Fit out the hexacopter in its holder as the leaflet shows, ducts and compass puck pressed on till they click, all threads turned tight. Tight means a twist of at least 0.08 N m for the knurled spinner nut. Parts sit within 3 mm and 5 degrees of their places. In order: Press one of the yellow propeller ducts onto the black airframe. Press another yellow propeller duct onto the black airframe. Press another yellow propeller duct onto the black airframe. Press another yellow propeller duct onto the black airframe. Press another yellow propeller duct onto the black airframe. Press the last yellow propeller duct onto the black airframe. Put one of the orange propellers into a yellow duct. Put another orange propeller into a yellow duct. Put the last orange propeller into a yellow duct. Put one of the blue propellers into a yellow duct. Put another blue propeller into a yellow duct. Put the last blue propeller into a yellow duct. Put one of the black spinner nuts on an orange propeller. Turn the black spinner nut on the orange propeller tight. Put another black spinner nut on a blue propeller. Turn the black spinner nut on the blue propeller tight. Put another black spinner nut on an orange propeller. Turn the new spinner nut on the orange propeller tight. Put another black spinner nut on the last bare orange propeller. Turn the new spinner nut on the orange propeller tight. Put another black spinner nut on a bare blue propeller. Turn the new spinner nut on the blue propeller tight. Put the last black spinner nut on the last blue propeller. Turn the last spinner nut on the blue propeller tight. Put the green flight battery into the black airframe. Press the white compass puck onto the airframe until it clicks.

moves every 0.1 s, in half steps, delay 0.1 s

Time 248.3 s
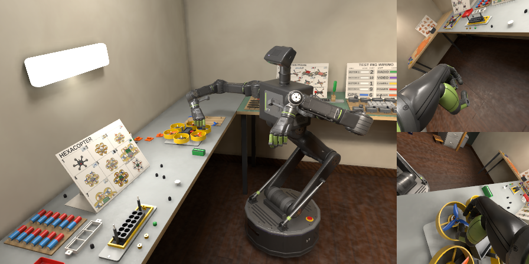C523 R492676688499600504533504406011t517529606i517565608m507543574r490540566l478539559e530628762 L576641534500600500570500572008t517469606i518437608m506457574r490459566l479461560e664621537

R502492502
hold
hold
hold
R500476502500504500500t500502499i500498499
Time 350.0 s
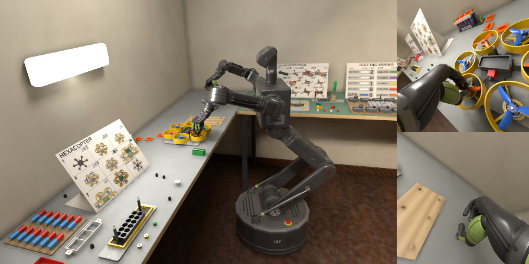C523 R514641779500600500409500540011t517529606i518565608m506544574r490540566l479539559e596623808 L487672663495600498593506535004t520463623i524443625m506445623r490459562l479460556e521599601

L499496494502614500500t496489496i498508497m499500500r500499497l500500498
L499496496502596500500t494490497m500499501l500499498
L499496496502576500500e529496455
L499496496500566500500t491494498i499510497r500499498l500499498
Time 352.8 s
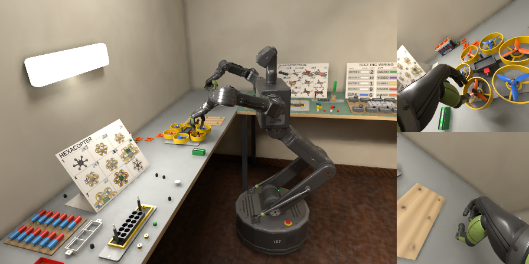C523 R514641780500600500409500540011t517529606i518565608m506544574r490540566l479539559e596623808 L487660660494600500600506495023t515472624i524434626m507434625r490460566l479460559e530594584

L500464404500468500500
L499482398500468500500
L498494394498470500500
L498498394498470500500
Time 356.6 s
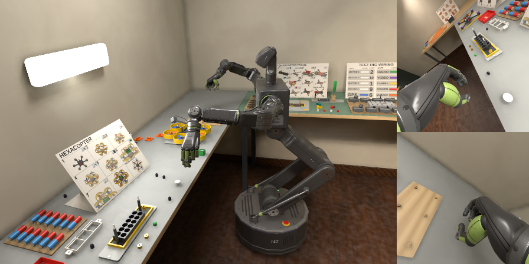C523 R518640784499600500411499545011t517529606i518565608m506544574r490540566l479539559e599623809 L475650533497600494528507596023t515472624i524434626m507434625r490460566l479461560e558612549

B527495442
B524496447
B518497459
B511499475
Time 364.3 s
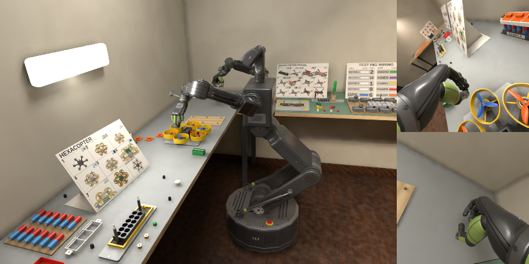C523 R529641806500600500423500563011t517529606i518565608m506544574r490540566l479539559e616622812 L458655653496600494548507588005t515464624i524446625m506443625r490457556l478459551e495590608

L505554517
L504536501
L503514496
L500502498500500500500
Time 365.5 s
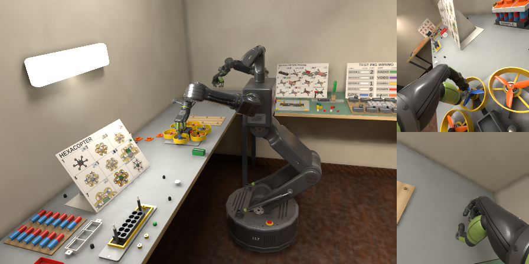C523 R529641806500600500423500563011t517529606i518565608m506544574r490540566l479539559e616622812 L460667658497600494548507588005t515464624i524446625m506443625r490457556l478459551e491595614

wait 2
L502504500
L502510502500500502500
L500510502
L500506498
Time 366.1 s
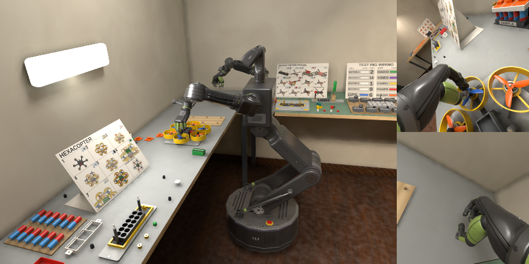C523 R529641806500600500423500563011t517529606i518565608m506544574r490540566l479539559e616622812 L460668659496600494548507588005t515464624i524446625m506443625r490457556l478459551e491596615

L501504496
L501504496
L502506498
L502506498
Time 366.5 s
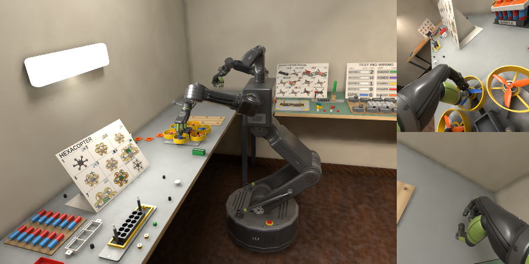C523 R529641806500600500423500563011t517529606i518565608m506544574r490540566l479539559e616622812 L460670659496600494548507588005t515464624i524446625m506443625r490457556l478459551e490596615

hold
hold
L501500496502548498500
L501500494502596498500
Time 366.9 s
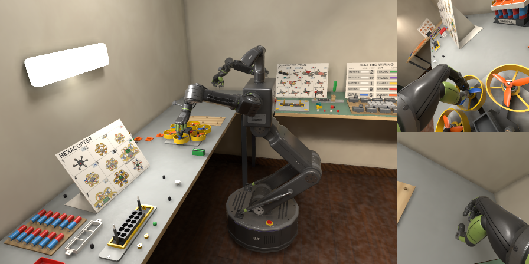C523 R529641806500600500423500563011t517529606i518565608m506544574r490540566l479539559e616622812 L460671659496600494548507588005t515464624i524446625m506443625r490457556l478459551e490597615

L505500495502614498500
L503502494502616498500e546530376
L503500494500616500500
L503500494500610500500
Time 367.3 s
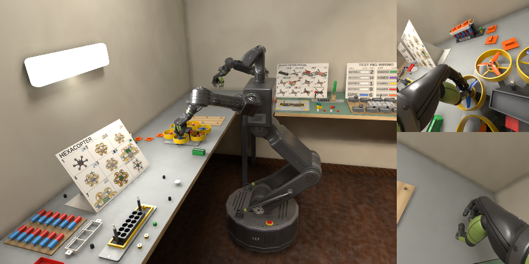C523 R529641806500600500423500563011t517529606i518565608m506544574r490540566l479539559e616622812 L460671659495600499596505527005t515464624i524446625m506443625r490457556l478459551e498599594

L501500494502596500500
L499500494502584500500
L499500494502574500500
L499500496502548500500e520508479
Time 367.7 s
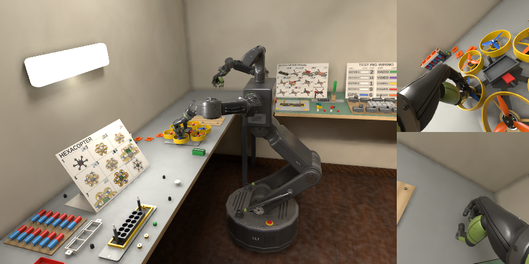C523 R529641806500600500423500563011t517529606i518565608m506544574r490540566l479539559e616622812 L461671658495600503586506449005t515464624i524446625m506443625r490457556l478459551e511608573

L497500495502518500500
hold
hold
hold
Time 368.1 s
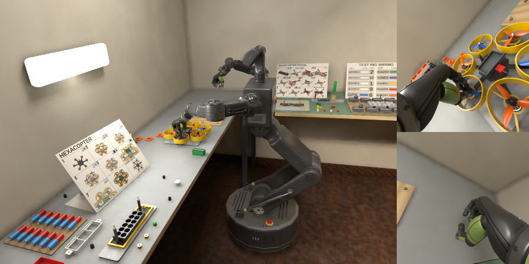C523 R529641806500600500423500563011t517529606i518565608m506544574r490540566l479539559e616621812 L461671658495600505577507437005t515464624i524446625m506443625r490457556l478459551e512608572

hold
hold
Lt498491497i499504498m500504498
L498502498
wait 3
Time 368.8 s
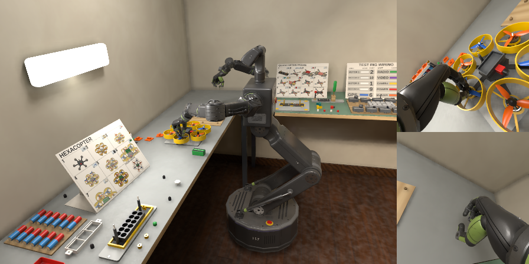C523 R529641806500600500423500563011t517529606i518565608m506544574r490540566l479539559e616621812 L461671658495600505577507437005t515464624i524446625m506443625r490457556l478459551e512608572

L500500498500500500500t499495498i499502499m500503499
L498500498t500499500i500501500m500501500
L496500497t500502500i500498500m500498500
Lt500504500i500496500m500496500
hold
Lm500498500
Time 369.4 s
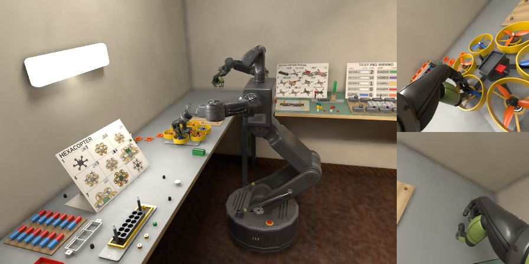C523 R529641806500600500423500563011t517529606i518565608m506544574r490540566l479539559e616621812 L460671658495600505577507437011t515467624i524443625m506440625r490457556l478459551e512608572

Li500497500r500501502l500501501
Li500497500r500502504l501503503
L502500502498500500500i500497500m500499500r500501503l501502505e496506501
L506500513r500501506l500501503e488506510
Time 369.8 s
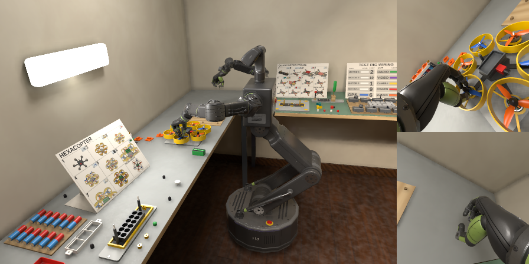C523 R529641805500600500423500563011t517529606i518565608m506544574r490540566l479539559e616621812 L460671658495600504577506437015t515468624i524439625m506439625r490459559l479461554e512609572

L503500519l500500502e485502514
L492500513r500501505l500500502e488502512
L483498503r500500502e493504505
L485498491r500500502l501500502e500510498
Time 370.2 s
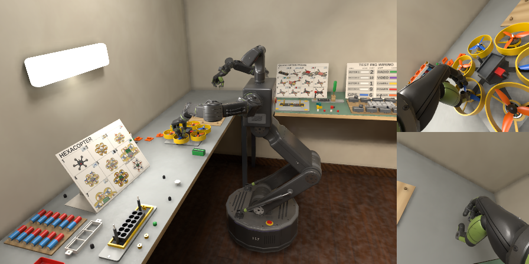C523 R529641806500600500423500563011t517529606i518565608m506544574r490540566l479539559e616622812 L459671661495600504577506437019t517472625i524438625m506438625r490460565l478461557e509610574

L487498483t497496499e505512493
L483498483t495494499l500500502
L483500481t494493499
L490500476t495491498
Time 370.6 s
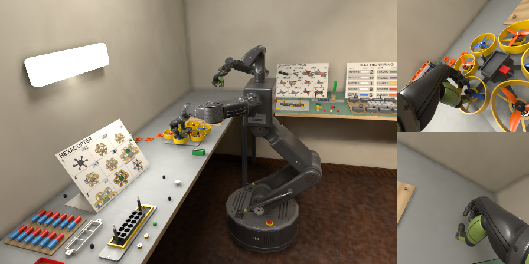C523 R529641805499600500423499563011t517529606i518565608m506544574r490540566l479539559e616621812 L457671658495600503578506437021t516474625i524438625m506438625r490460566l479461559e510611573

L503500472t498493499
L515500472t501500500
L522500482
L518500499t502503500
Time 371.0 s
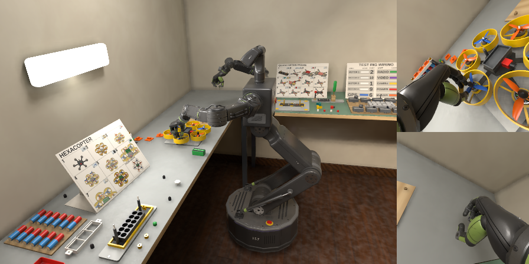C523 R529641805500600500423500563011t517529606i518565608m506544574r490540566l479539559e616621812 L458671653495600504577506437013t513466624i524438625m506438625r490460566l478461559e514614569

L514498513
L515498517t501501500
L521500520i500501500
L522500522
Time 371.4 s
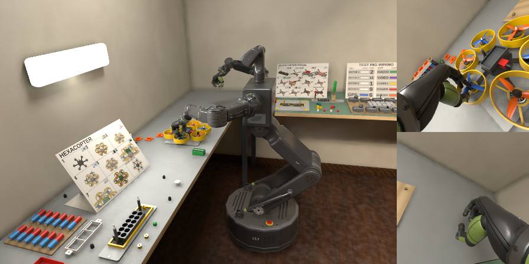C523 R529641805500600500423500563011t517529606i518565608m506544574r490540566l479539559e616621812 L460671655495600504578507438018t515469624i524433626m506438625r490460566l478461559e515614569

L521498520498502500500i500507499
L519498516
L515498517
L499498516i500499500m501506499
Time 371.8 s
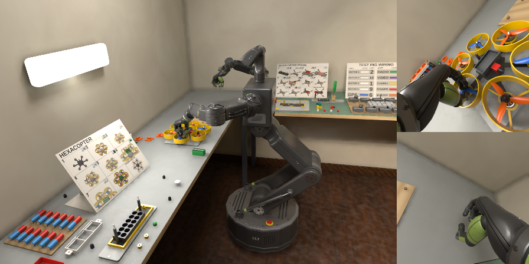C523 R529641805500600500423500563011t517529606i518565608m506544574r490540566l479539559e616621812 L464671659495600503577506437018t515469624i524439625m506432626r490460566l478461559e513613570

L481498513m501507498
L470496507m500505499
L472498499m500501500
L481498490m500499500
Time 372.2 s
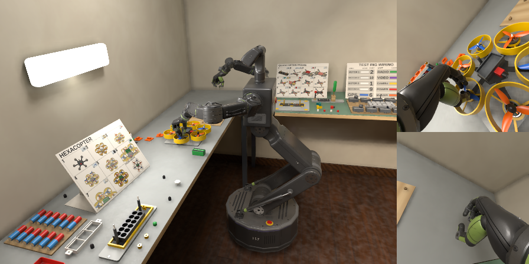C523 R529641806500600500423500563011t517529606i518565608m506544574r490540566l479539559e616621812 L459671661495600503577505437018t517471625i524438625m507440625r490460566l478461559e509611574

L487498483t497497500
L483498483t495495499
L483500481t494494499
L491500474t494491498
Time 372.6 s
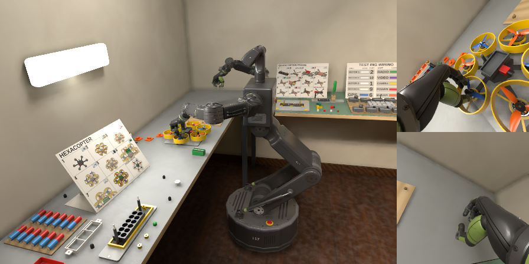C523 R529641805500600500423500563011t517529606i518565608m506544574r490540566l479539559e616621812 L457671658495600503577506437021t517474625i524438625m507439625r490460566l478461559e510612573

L503500472t497493498
L515500472t501499500
L522500482t502502501
L518498499e507494495
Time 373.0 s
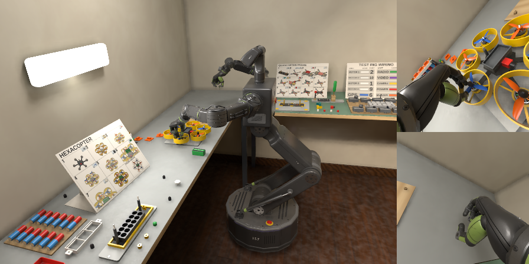C523 R529641805500600500423500563011t517529606i518565608m506544574r490540566l479539559e616621812 L458671653495600503577506437013t513466624i524438625m507439625r490460566l478461559e514614569

L514498513
L515498517
L519498520
L520500522i500504499
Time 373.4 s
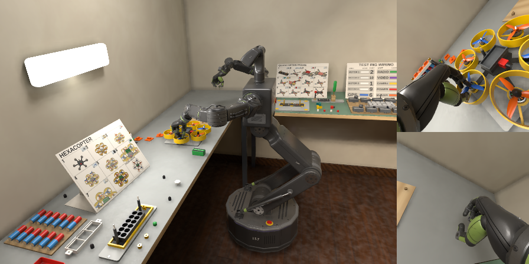C523 R529641805500600500423500563011t517529606i518565608m506544574r490540566l479539559e616622812 L461671655495600503578506437018t514468625i524433626m507439625r490460566l478461559e514613569

L521500520i500507499
L519498516i499506499m500499501
L517498517i500503499m500502500
L501498518i500499500m500505499
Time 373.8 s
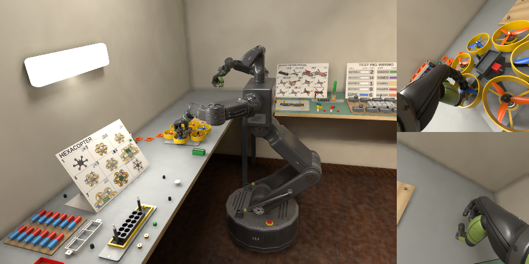C523 R529641805500600500423500563011t517529606i518565608m506544574r490540566l479539559e616622812 L464671659495600503577506437017t514468625i524440625m507433627r490460566l478461559e512612571

L481498513m500507498
L471498505
L472498499m500500499
L481496490m500499500
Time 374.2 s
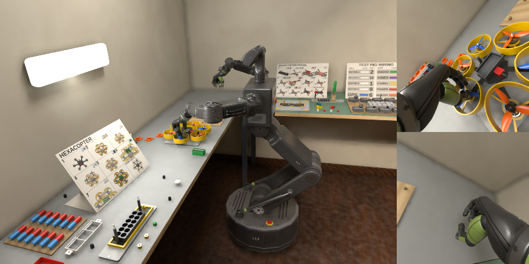C523 R529641806500600500423500563011t517529606i518565608m506544574r490540566l479539559e616622812 L460671661495600503577506437017t516470625i524438625m507439625r490460566l478461559e510611574

L486498485
L483498483t496495498
L481500480t495493498
L491500474t495491497
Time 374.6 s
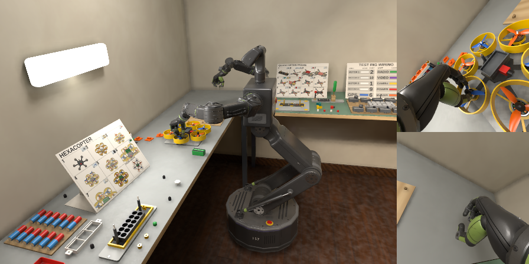C523 R529641806500600500423500563011t517529606i518565608m506544574r490540566l479539559e616622812 L457671658495600503577506437021t517474625i524438625m507438625r490460566l478461559e510612573

L505500472t498493498
L515498472t500499500
L520498481t501502501
L518500499
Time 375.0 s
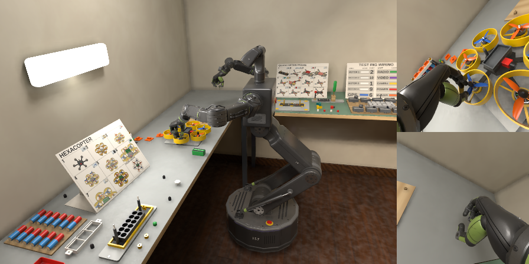C523 R529641805500600500423500563011t517529606i518565608m506544574r490540566l479539559e616622812 L458671653495600503577506437013t514466623i524438625m507438625r490460566l478461559e514614569

L514500513t501502501
L515500517
L519500520
L522500522
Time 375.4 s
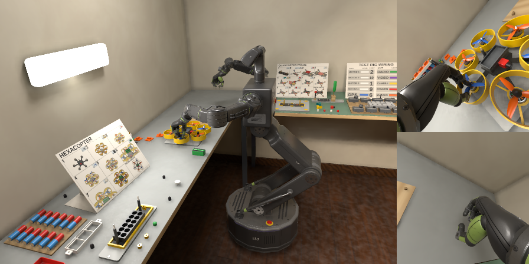C523 R529641805500600500423500563011t517529606i518565608m506544574r490540566l479539559e616622812 L460671654494600503578506437018t515469625i523434626m507438625r490460566l478461559e515614569

L521498520i500506499e490488510
L519498516i500506498
L515498515i500503499
L498500510i500499500m500506498
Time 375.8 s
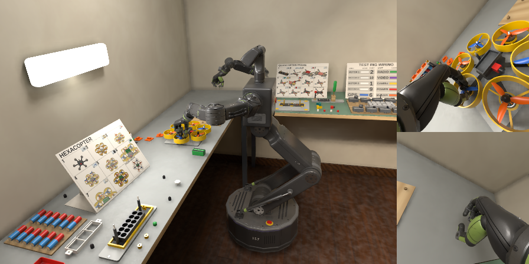C523 R529641805500600500423500563011t517529606i518565608m506544574r490540566l479539559e616621812 L464671659495600503577506437018t515469625i524439625m507433627r490460566l478461559e513612571

L484498501m500507498
L480498488m499505498
L485498483
Lm500499500
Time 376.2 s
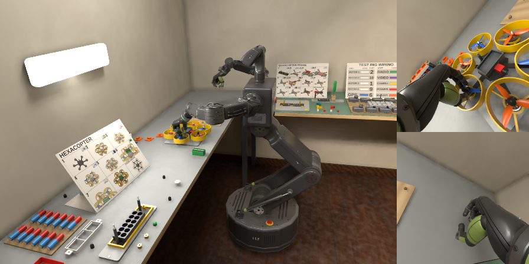C523 R529641806500600500423500563011t517529606i518565608m506544574r490540566l479539559e616621812 L460671658495600503577506437015t515469625i524438625m506440624r490460566l478461559e512612571

hold
L500498500
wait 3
L500500500
L500500502
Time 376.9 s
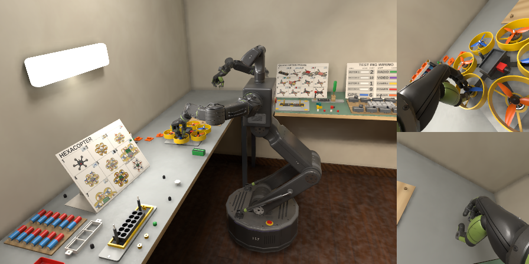C523 R529641805500600500423500563011t517529606i518565608m506544574r490540566l479539559e616621812 L460671657495600503577506437016t515469625i524438625m506438625r490460566l478461559e512612571

hold
hold
hold
L508496512
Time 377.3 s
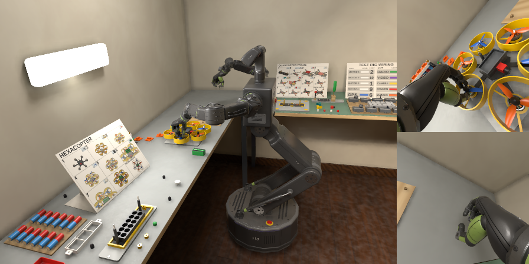C523 R529641806500600500423500563011t517529606i518565608m506544574r490540566l479539559e616621812 L460672658495600503577506437016t515469625i524438625m506438625r490460566l478461559e512612571

L512496523
L499496518
L486498508
L485498495
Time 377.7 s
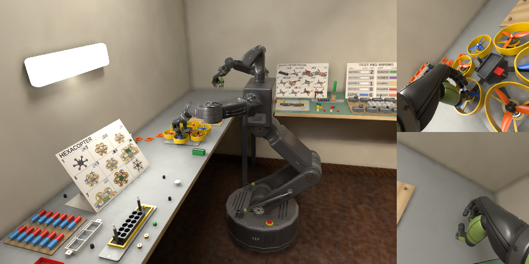C523 R529641806500600500423500563011t517529606i518565608m506544574r490540566l479539559e616621812 L460671661495600503577506437017t515470625i524438625m506438625r490460566l478461559e510611573

L488498486
L485500483t498496498
L483500483t496495498
L488500475t494493498
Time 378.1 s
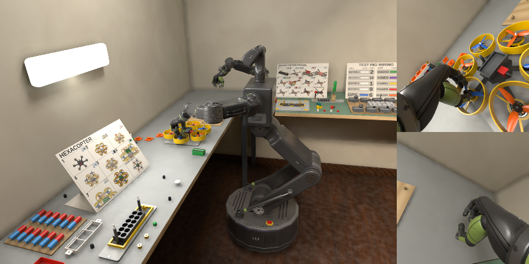C523 R529641806500600500423500563011t517529606i518565608m506544574r490540566l479539559e616621812 L458671659495600503577506437021t519474625i524438625m506438625r490460566l478461559e510611573

L497500471t495491498
L511502472t498495499
L521500477t501500500
L520498493t502502501
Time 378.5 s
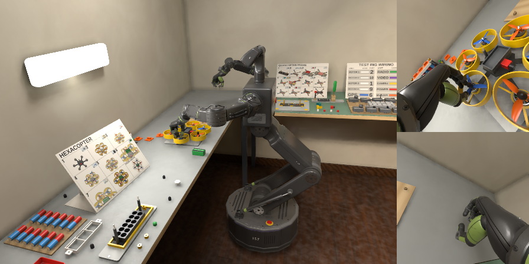C523 R529641805500600500423500563011t517529606i518565608m506544574r490540566l479539559e616621812 L458671654495600503577506437013t513466623i524438625m506438625r490460566l478461559e514614569

L514498511i500501500
L517500517
L521500518i500505499e495488505
L521498518
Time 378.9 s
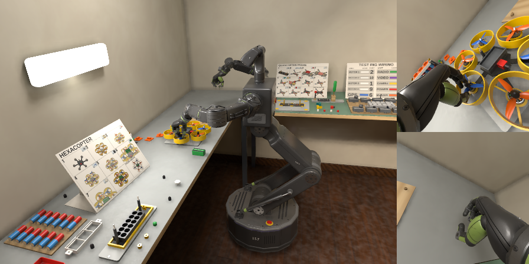C523 R529641805500600500423500563011t517529606i518565608m506544574r490540566l479539559e616621812 L461671655495600503577506437018t515468624i524432627m506438625r490460566l478461559e514614569

L517498517i499508498
L519498518i499507498
L521498518
L505498517i500499500m500506498
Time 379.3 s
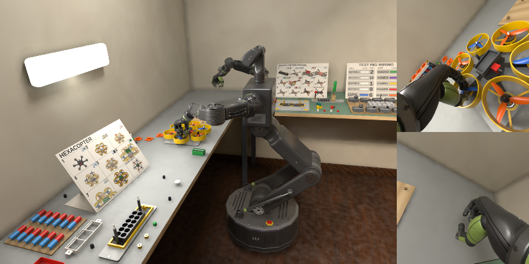C523 R529641805500600500423500563011t517529606i518565608m506544574r490540566l479539559e616622812 L464671659495600503577506437017t515468624i523441624m506432627r490460566l478461559e513612571

L485498515i500497501m500507498
L474498509m500505499
L471498501m500501500
L477498492m500499500
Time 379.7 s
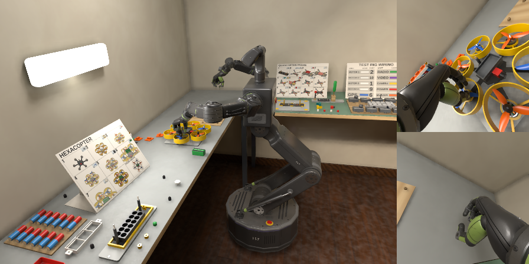C523 R529641806500600500423500563011t517529606i518565608m506544574r490540566l479539559e616622812 L461671662495600503577506437014t515468624i523438625m506440625r490460566l478461559e509611574

L486498485
L487498483t496498499
L483498481t494497499
L486498475t493495499m500499501
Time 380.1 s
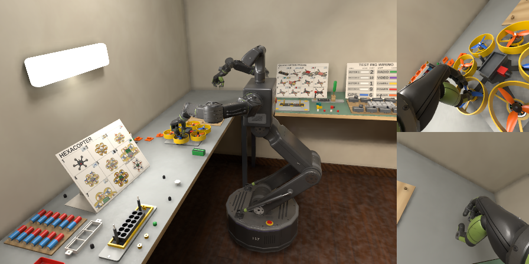C523 R529641806500600500423500563011t517529606i518565608m506544574r490540566l479539559e616622812 L458671659495600503577505437021t519474625i523438625m506439625r490460566l478461559e510611573

L497500471t493492498
L511500472t498496499
L521500477t501500500
L520500493t502501501
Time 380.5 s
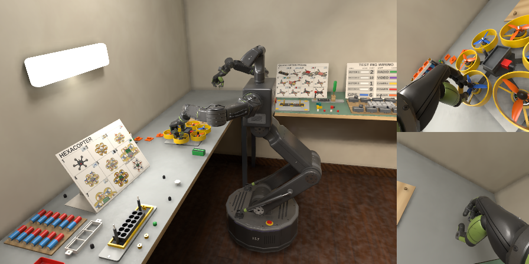C523 R529641805500600500423500563011t517529606i518565608m506544574r490540566l479539559e616622812 L458671653495600503577506437014t512467624i523438625m506438626r490460566l478461559e514613569

L516500511t502501501
L517500517
L521498518
L521498518i500506499
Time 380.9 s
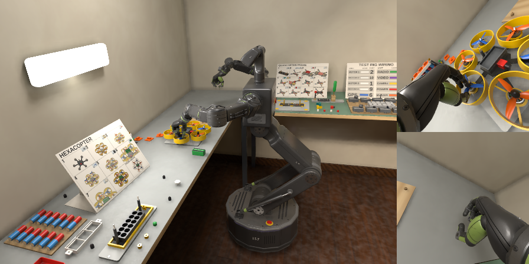C523 R529641805500600500423500563011t517529606i518565608m506544574r490540566l479539559e616622812 L461671655495600503578506437018t515468625i524433627m506438626r490460566l478461559e514614569

L517498517i500508498
L519500518i500507498m500501499
L521500518i500503499m500504498
L505498517i500499500m500507497e487488514
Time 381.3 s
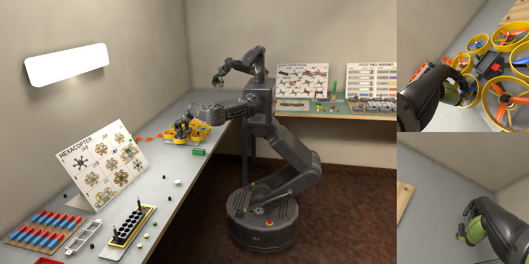C523 R529641805500600500423500563011t517529606i518565608m506544574r490540566l479539559e616622812 L464671659495600503577506437017t515468625i524440625m506432627r490460566l478461559e513613570

L485498514i500498501m500508498e485482515
L472496507i500498501m500505499e485490517
L471498503m500500501e490496508
L479500492m500498501e497500504
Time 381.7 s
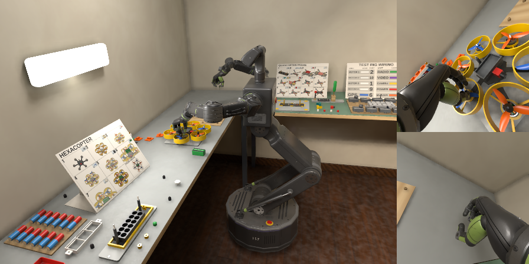C523 R529641806500600500423500563011t517529606i518565608m506544574r490540566l479539559e616621812 L461671661495600503577506437014t515469625i524438626m506440625r490460566l478461559e510610574

L486498485t499499499
L485498483
L483500483t495496499
L488500475t494494498
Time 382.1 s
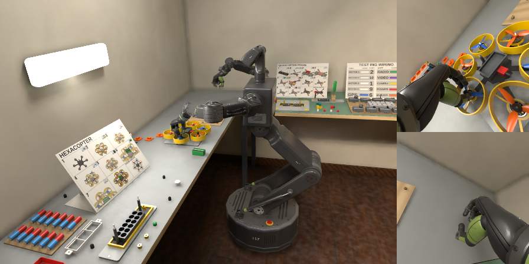C523 R529641806499600500423500563011t517529606i518565608m506544574r490540566l479539559e616621812 L458671659495600503577505437021t519474625i524438626m506438626r490460566l478461559e510611573

L499500471t495491498
L511500472t499496499
L521500477t501500501
L520500493t502502501
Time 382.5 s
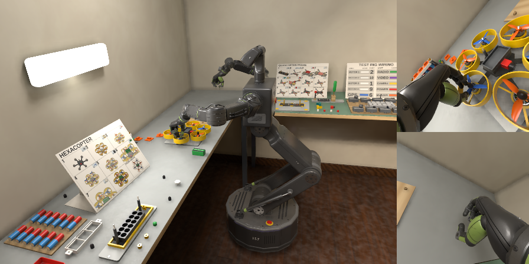C523 R529641805500600500423500563011t517529606i518565608m506544574r490540566l479539559e616621812 L458671653495600503577506437014t513467624i524438626m506438626r490460566l478461559e514613570

L514498511
L517500517
L521500518i500504499
L521498518i500506498
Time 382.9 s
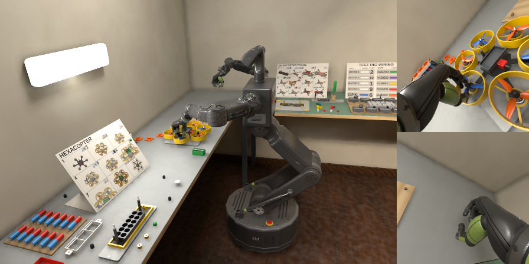C523 R529641805500600500423500563011t517529606i518565608m506544574r490540566l479539559e616621812 L461671655495600503577506437018t515468625i524433627m506438626r490460566l478461559e514613569

L517498517i499508498
L519498518i499507498m500500499
L521498518m501503498
L506498513i500499500m501506497
